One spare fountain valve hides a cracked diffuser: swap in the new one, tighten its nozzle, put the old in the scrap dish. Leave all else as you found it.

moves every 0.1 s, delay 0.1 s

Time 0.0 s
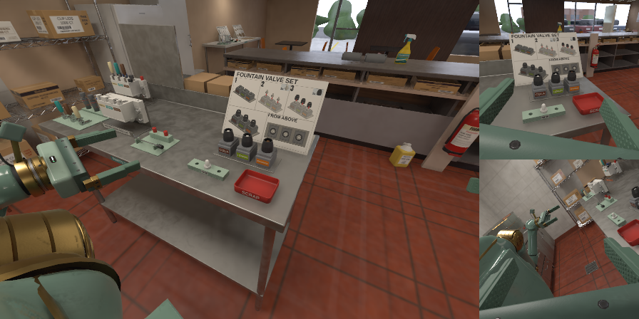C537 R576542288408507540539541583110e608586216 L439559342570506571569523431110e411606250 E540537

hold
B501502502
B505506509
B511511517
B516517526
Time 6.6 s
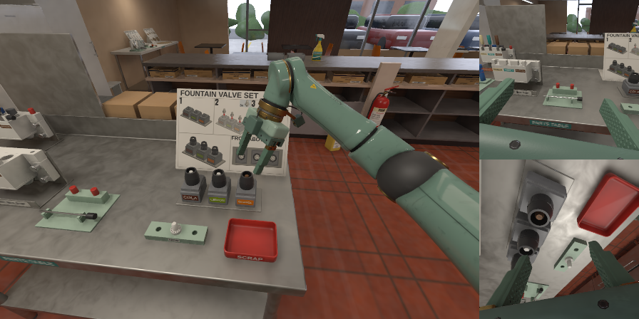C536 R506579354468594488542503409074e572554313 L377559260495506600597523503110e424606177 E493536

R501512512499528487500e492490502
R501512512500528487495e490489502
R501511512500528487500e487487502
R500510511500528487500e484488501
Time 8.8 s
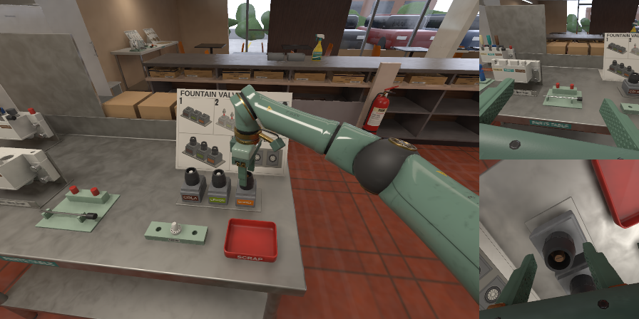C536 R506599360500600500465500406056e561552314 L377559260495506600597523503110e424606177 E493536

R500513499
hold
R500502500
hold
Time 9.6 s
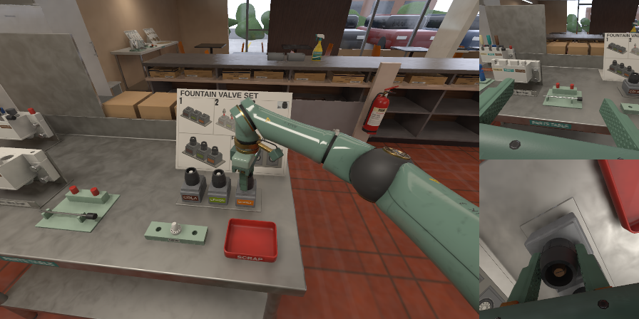C536 R506604361500600500465500406041e561555314 L377559260495506600597523503110e424606177 E493536

R500499499499500500490
R500499499499500500490
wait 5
R500499499500484500500
R500499499500467500500
R500499499499454499500
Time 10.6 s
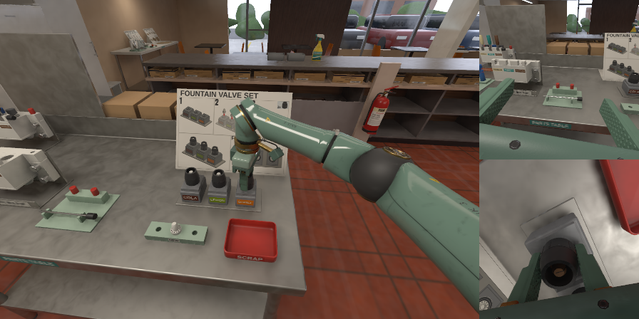C536 R506604361500600500479500402041e561553314 L377559260495506600597523503110e424606177 E493536

R500499499499447499500
R500498499499443499500
R500498499499443499500
R500498499499443499500
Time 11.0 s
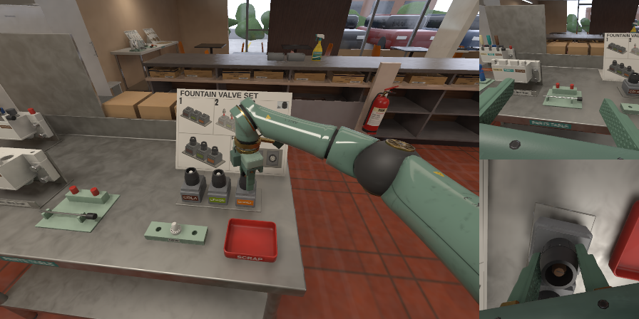C536 R506604361499600501553501415041e562550315 L377559260495506600597523503110e424606177 E493536

R500498499499443499500
R500498499499443498500
R501498499499444498500
R501498499499443498500
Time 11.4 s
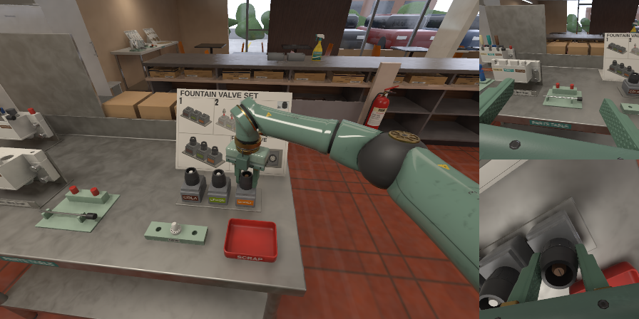C536 R505604361499600500599501483041e562546315 L377559260495506600597523503110e424606177 E493536

R501498499499444498500
R501498499499443498500
R501498499500443498500
R501498499500443498500
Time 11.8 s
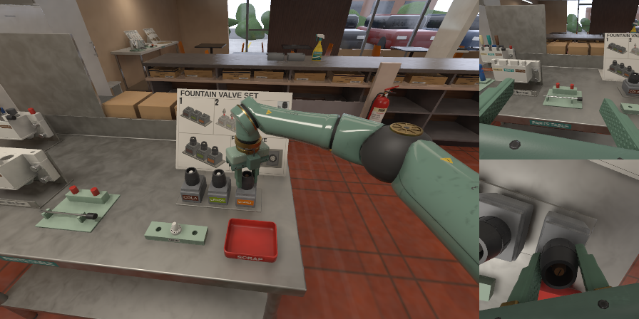C536 R505604361498600500579501561041e562543315 L377559260495506600597523503110e424606177 E493536

R501498499500443498500
R501498499500443498500
R501498499500443498500
R502498500501443498500e499496500
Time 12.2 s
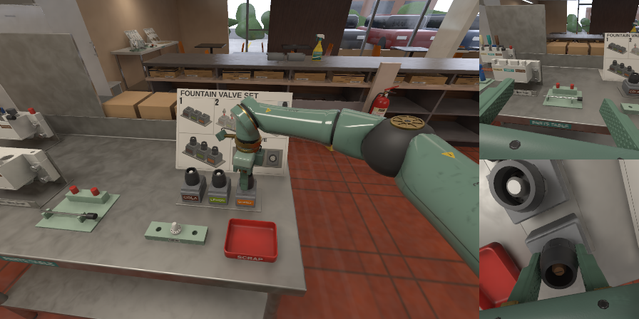C536 R505604360498600499507501600041e561540315 L377560260495506600597523503110e424606177 E493536

R502498500501444498500
R502498500501444498500
R501498500501445498500
R501498500501450499500
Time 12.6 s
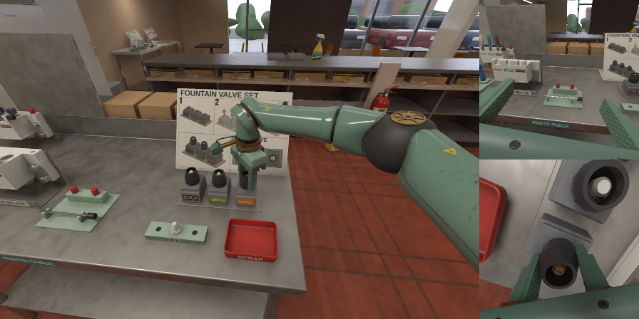C536 R506604360499600499431500572041e561538315 L377559260495506600597523503110e424606177 E493536

R501498500501459499514
R501498500501475499512
hold
hold
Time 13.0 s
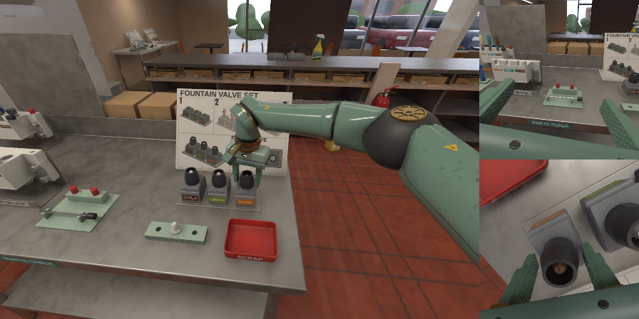C536 R506603360500600500405500531053e561537315 L377559260495506600597523503110e424606177 E493536

R500500500500503499500
R501500500500519500500
R501499500501538500500
R500500500501550500500
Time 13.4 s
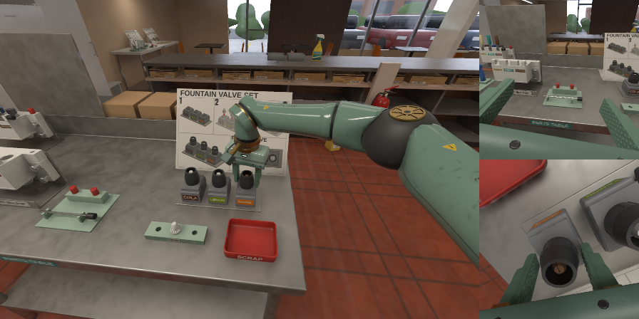C536 R506603360500600500413500549053e561537315 L377559260495506600597523503110e424606177 E493536

R500500499501554500500
R500500499501556501500
R500499500501557501500e503507500
R500499500500556500500
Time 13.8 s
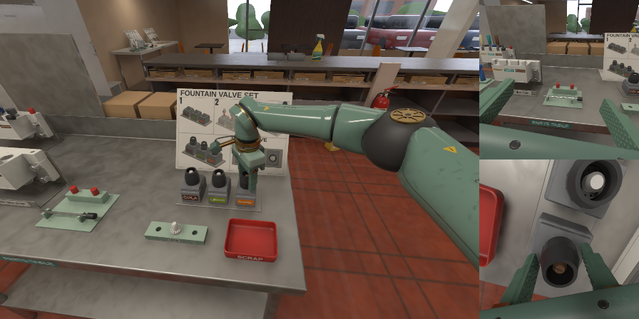C536 R506603360500600500474500597053e561539315 L377559260495506600597523503110e424606177 E493536

R500500500500556500500
R500500500501556500500
R500500499501556500500
R500500499501557500500
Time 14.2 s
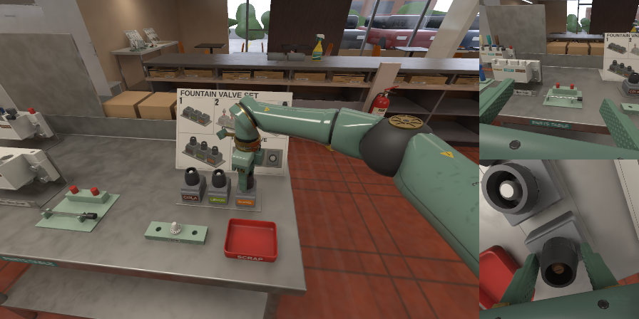C536 R506603360500600500554500584053e561542315 L377559260495506600597523503110e424606177 E493536

R500500499501556500500
R500499500501556500500
R500499500501557500500e500510500
R500500499501557500500
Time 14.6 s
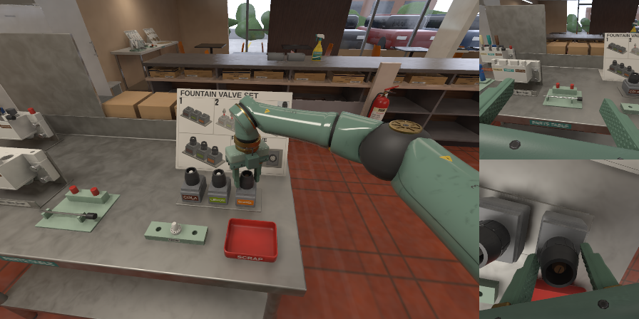C536 R506603360500600500599500517053e561544315 L377559260495506600597523503110e424606177 E493536

R501500499501557500500
R500500499501557500500
R500500500501556500500
R500500500500556500500
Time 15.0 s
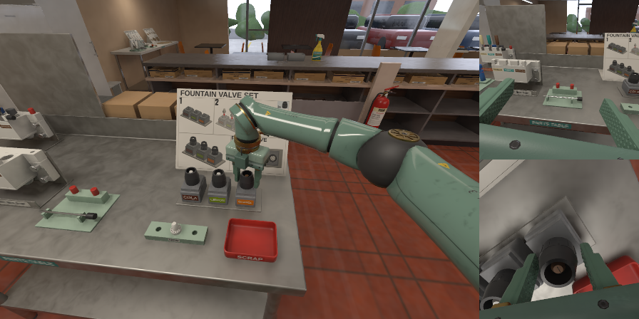C536 R506603360500600500579500438053e561548315 L377559260495506600597523503110e424606177 E493536

R500500500501557501500
R500500499501557500500
R500500499500556500500
R500499499500557500500
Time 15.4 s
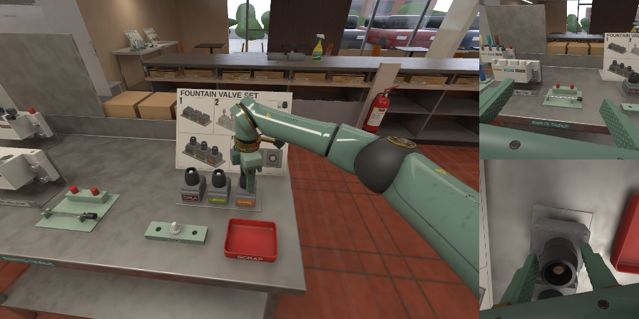C536 R506603360500600500507500400053e561551315 L377559260495506600597523503110e424606177 E493536

R500500499501556500500
R500500499501551500500
R500500500500543500500
R500500500500526500500
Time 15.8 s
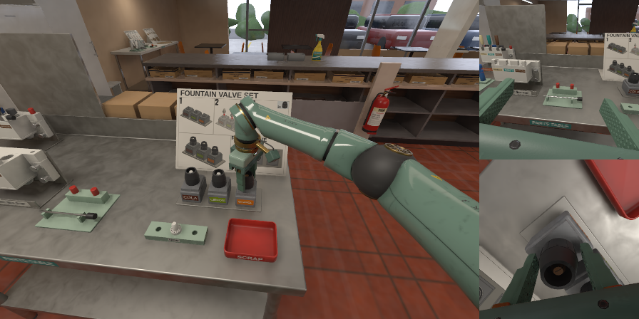C536 R506603360500600500435500424053e561554314 L377559260495506600597523503110e424606177 E493536

hold
hold
R500499500500500500460
R500499500500500500460
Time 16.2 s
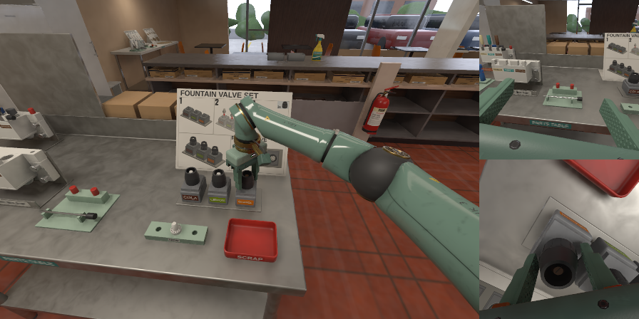C536 R506603360500600500424500435052e560554314 L377559260495506600597523503110e424606177 E493536

R500499499500500500460
R500499499500500500490
R500499499500496500490
R500499499500480500490
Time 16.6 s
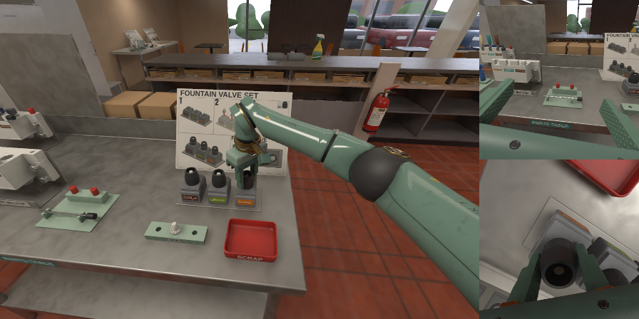C536 R506603360500600500425500433042e561554314 L377559260495506600597523503110e424606177 E493536

R500499499500462500500e501498500
R500499499499450500500
R500499499499446500500
R500499499499444500500
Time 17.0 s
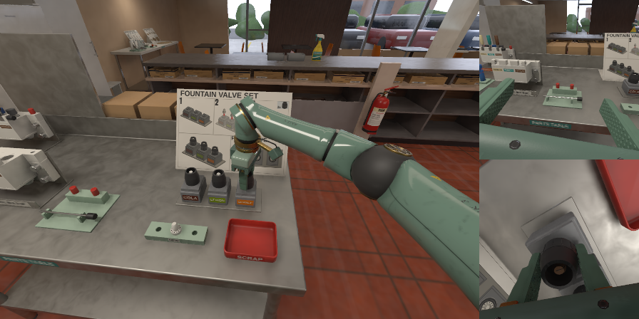C536 R506603361500600500483500402042e561552314 L377560260495506600597523503110e424606177 E493536

R500499499499444500500
R500499499499444499500
R500499499499444499500
R500499499498444499500
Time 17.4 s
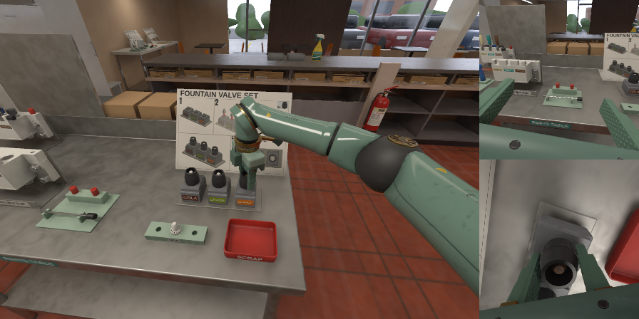C536 R506603361499600501560501420042e562548315 L377560260495506600597523503110e424606177 E493536

R500499499498443499500
R500499499499444499500
R501499499499443498500
R501499499499443498500
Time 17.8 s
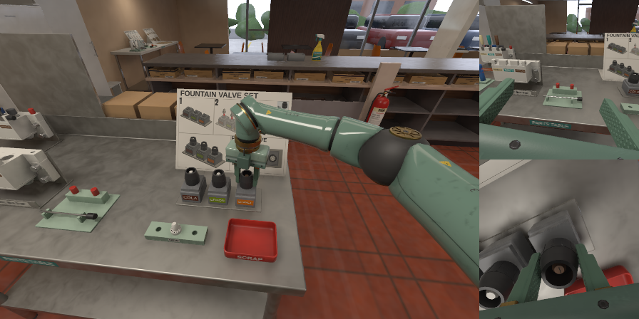C536 R506603361499600500600501491042e562545315 L377560260495506600597523503110e424606177 E493536

R501499499499443498500
R501499499500444498500e499496500
R501498499500444498500
R501498499500444499500
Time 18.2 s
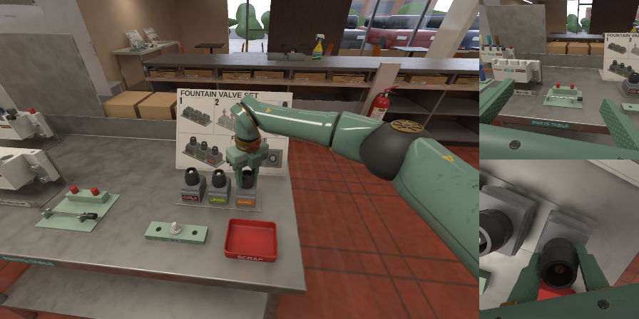C536 R506603360499600500573501568042e562542315 L377559260495506600597523503110e424606177 E493536

R501498499500443499500
R501498499500443499500
R501498499500443499500
R502499500500443499500
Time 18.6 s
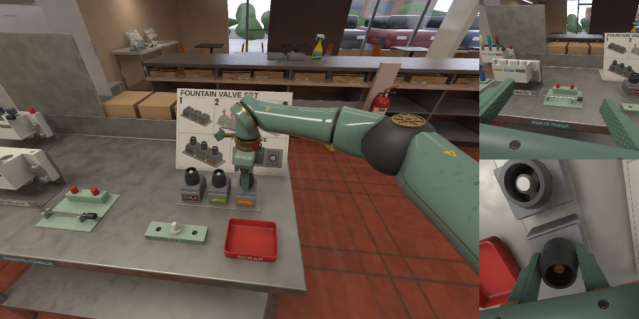C536 R505603360499600499499501600042e561540315 L377559260495506600597523503110e424606177 E493536

R502499500500443499500
R502499500500443499500
R502499500500444499500
R501499500500450499500
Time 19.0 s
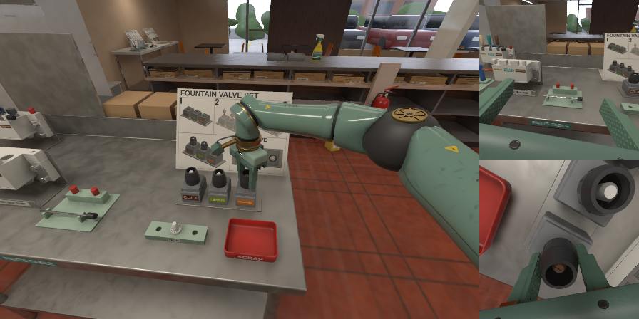C536 R506603360499600499425500566042e561537315 L377559260495506600597523503110e424606177 E493536

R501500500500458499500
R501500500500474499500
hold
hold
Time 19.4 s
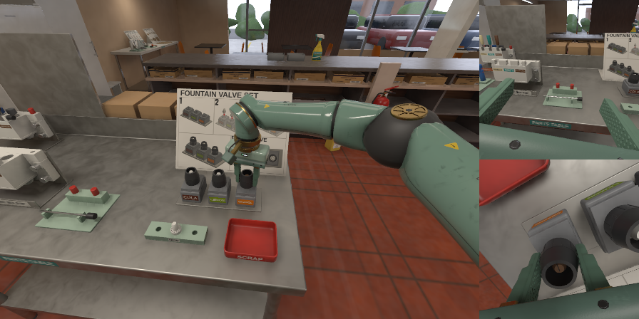C536 R506603360500600500405500531042e560536315 L377559260495506600597523503110e424606177 E493536

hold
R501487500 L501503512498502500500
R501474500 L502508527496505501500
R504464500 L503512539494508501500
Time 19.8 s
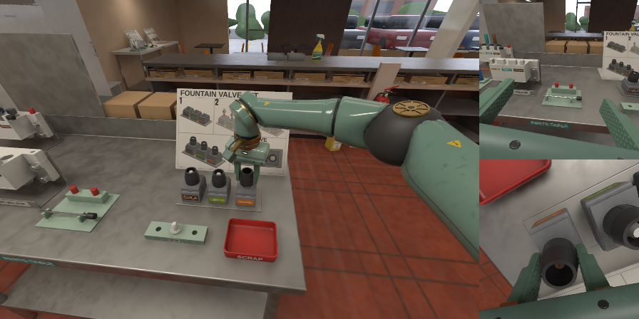C536 R506597360500600500405500531043e560533314 L377561266499509600597523499110e420605178 E493536

R509463499500500500500 L503514546493509501500
R525468497 L504515550492509501500
R541477494e540487494 L506515549491509502500
R549481494 L510514549491510502500
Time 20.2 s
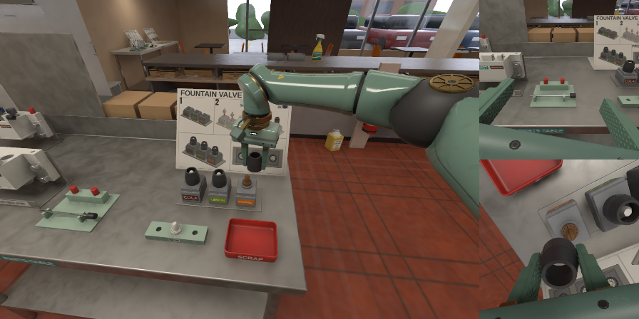C536 R516584359500600501405500531042e571525312 L379567286512520597596524483110e404601184 E493536

R549482494 L515514549491510502496e462486529
R537486495 L521513546492509502500
R527490495 L528512543492510502495
R514495497 L536510538491510501500
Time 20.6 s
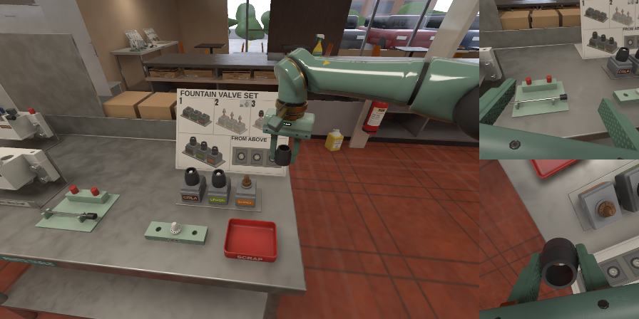C536 R532579357500600500405500531042e585522308 L387573306525533591591524466101e389595197 E493536

L541508534492509501495
R500500500 L546506528493508501500
L549505523494507501494e484488533
L551503521494507502500e487489536
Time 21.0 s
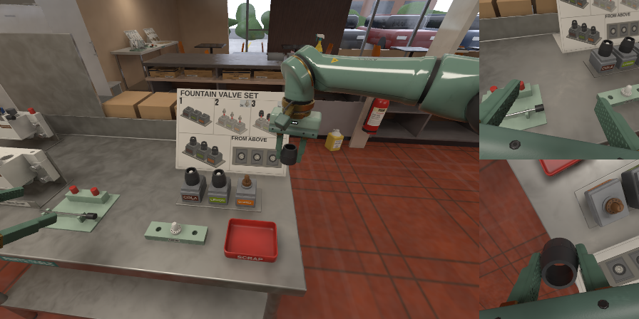C536 R533578357500600500405500531042e586521308 L406576319535543583586521453090e379588210 E493536

L551503520494508501495e490489541
L551503520494508501500e494491545
L551504519494508501494e501497549
L552502519494508501500e509501552
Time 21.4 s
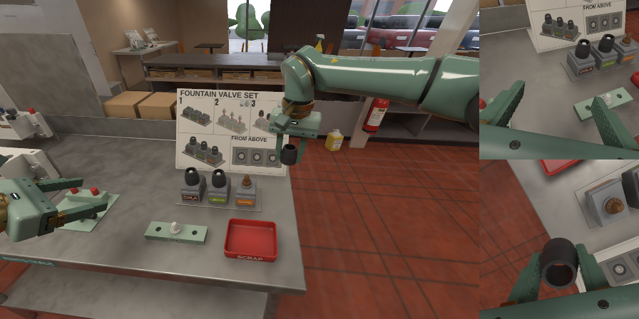C536 R533578357500600500405500531042e586521308 L427578328542551575580518443079e377585229 E493536

L552502519494508501495e516503553
L552502520494508501500
L551503520494508501495
L552503519494508501500
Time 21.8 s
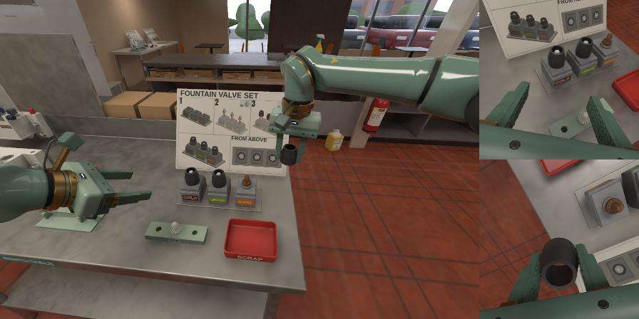C536 R533578357500600500405500531042e586521308 L448580337549558565573513433069e384586251 E493536

L551502518495507501494
L551502519495507501500
L551502519494508500495e537496541
L551502519494508500500e539495538
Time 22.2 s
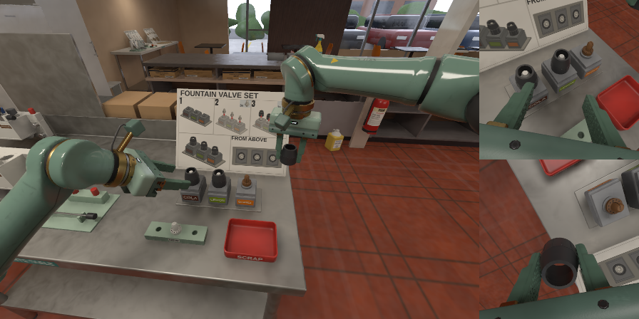C536 R533578357500600500405500531042e585521308 L468581346554564554566508425058e397584269 E493536

L551503519494507501495e540491536
L551503519494507501500e541489533
L551506518495507501497e543489528
L547514518496506501500e541494520
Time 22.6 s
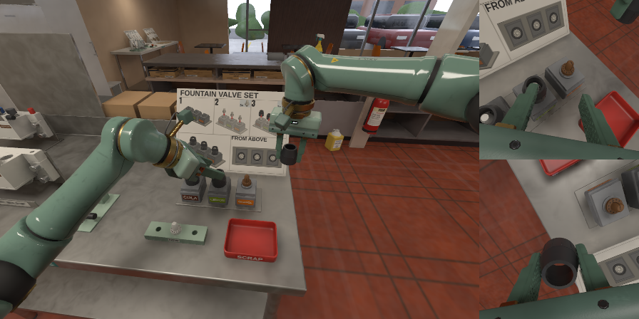C536 R533578357500600500405500531042e586521308 L489584354558569543558502418050e415580283 E493536

L540521517497504500500
R500499499 L529522513
L518518508
L509510504
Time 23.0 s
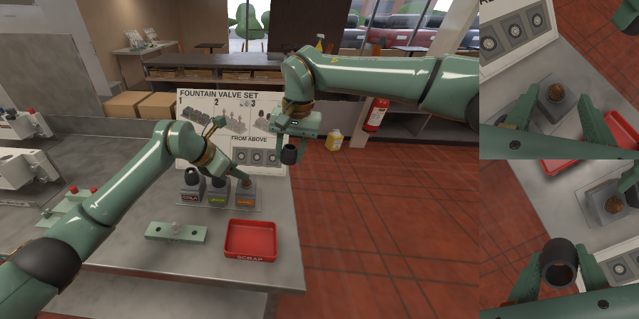C536 R533578357500600500405500531042e586521308 L502592360559571538554500416050e426580287 E493536

hold
L500500499500500500500
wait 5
L500498499
hold
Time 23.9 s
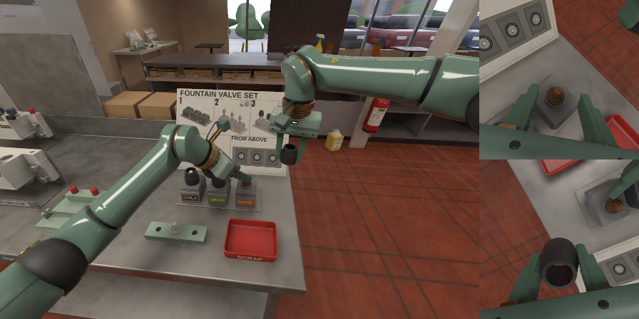C536 R533578357500600500405500531042e586521308 L502593361559571538554500416050e427580287 E493536

hold
hold
L503507502500500500495
L507514505500500500486
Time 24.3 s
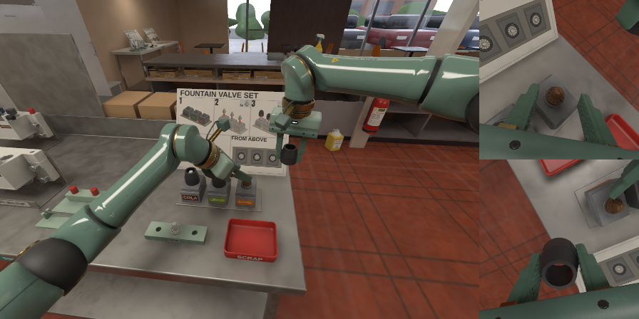C536 R533578357500600500405500531042e586521308 L502593361559571538554500416050e428581287 E493536

L509514506
L509510504
L505505502
hold
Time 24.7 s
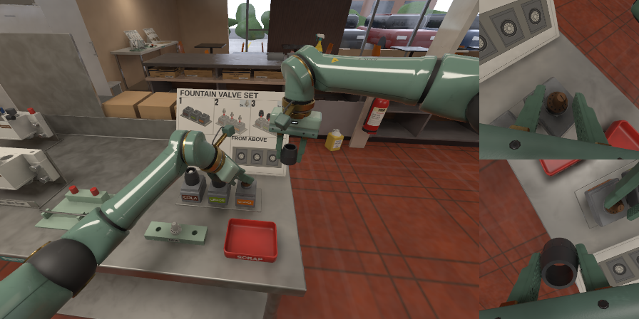C536 R533578357500600500405500531042e586521308 L506599363559571538554500416036e431582287 E493536

hold
L500499499500500500464
L500500499
hold
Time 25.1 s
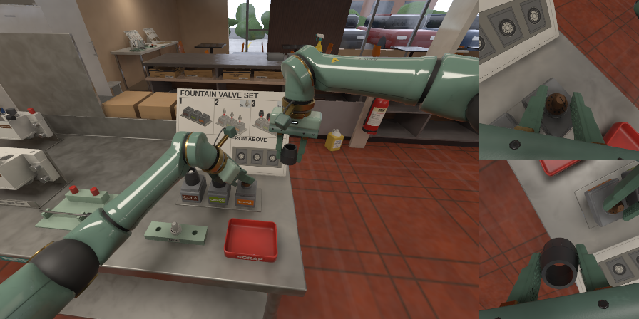C536 R533578357500600500405500531042e586521308 L506599363559571538554500416013e431582287 E493536

hold
L500498499
L500489499
L500480497500501500500
L500479483501504500500
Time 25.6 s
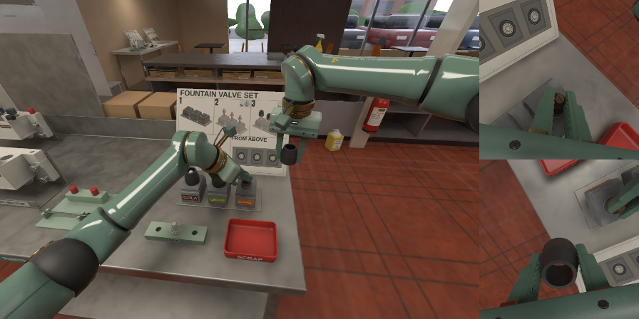C536 R533578357500600500405500531042e586521308 L506596363559571538554500416013e431580288 E493536

L501485468501507500500e486505495
L501493456500510500500e484511490
L502498450499512500500
L502501447500513500500
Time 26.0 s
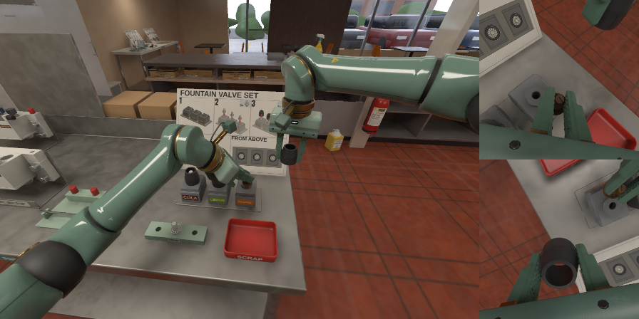C536 R533578357500600500405500531042e586521308 L507591349563571532545501411013e424583285 E493536

L502504447500512500500
L502514453499511500500
L502524464499509500500
L501526478e496518484
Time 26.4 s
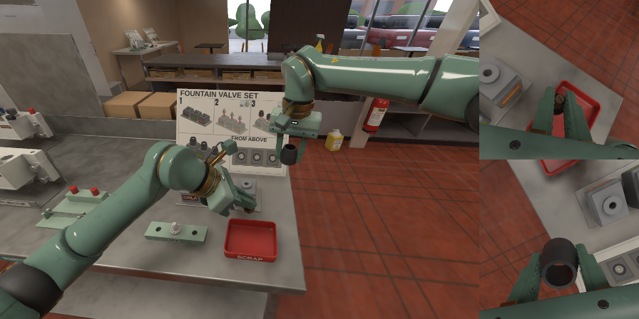C536 R533578357500600500405500531042e586521308 L508595329567571522530500405013e417589278 E493536

L500522490500502500500e499515488
L500512498500501500500
hold
hold
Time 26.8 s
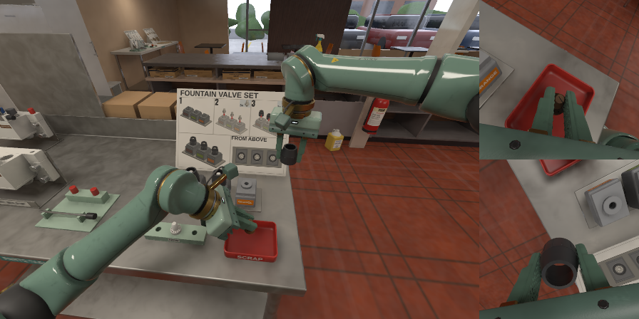C536 R533578357500600500405500531042e586521308 L508603325568571519526500404013e417593275 E493536

R500499499
L500501499
L500506499
L500512499
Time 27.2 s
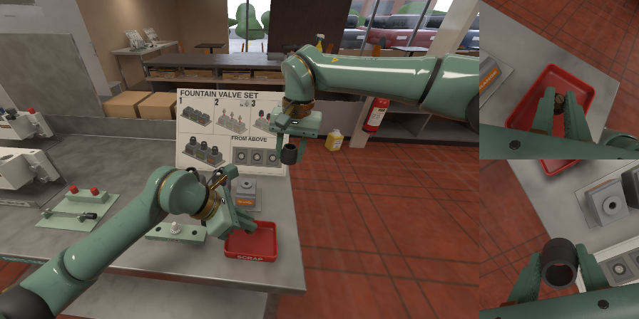C536 R533578357500600500405500531042e586521308 L508604325568571519526500404013e417593275 E493536

L500515500
L500515500
L500513499
L500510499500499500533
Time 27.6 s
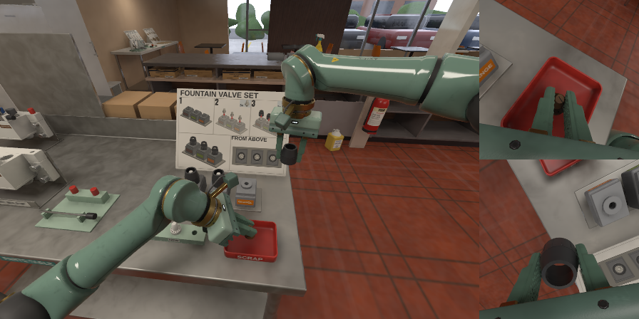C536 R533578357500600500405500531042e586521308 L508610325568571519526500404013e417596272 E493536

L500505499
hold
L500500499
hold
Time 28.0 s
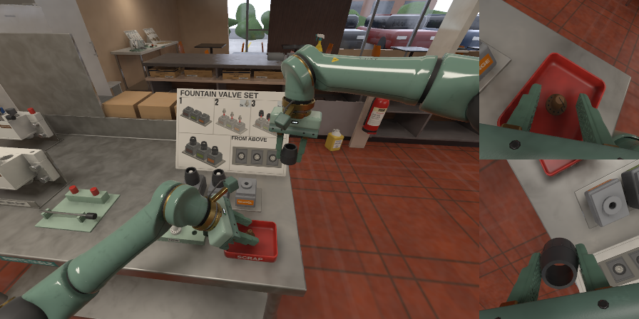C536 R533578357500600500405500531042e586521308 L508612325568571519527500404046e417596271 E493536

hold
hold
L496488499
L490475498
L479469498500497500500
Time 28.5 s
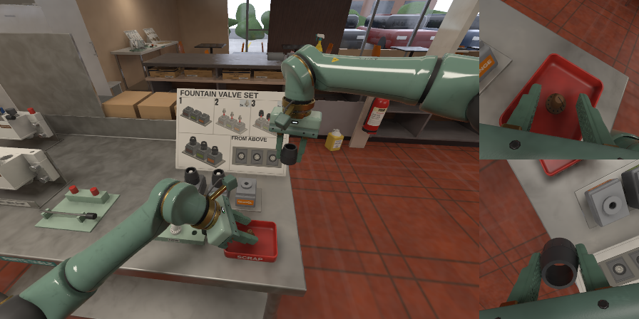C536 R533578357500600500405500531042e586521308 L506607325568571519527500404046e415594273 E493536

L468471499500494500505
L458481502500490500500e472495487
L451493504500486500500e470500478
L447500505500484500500e468501473
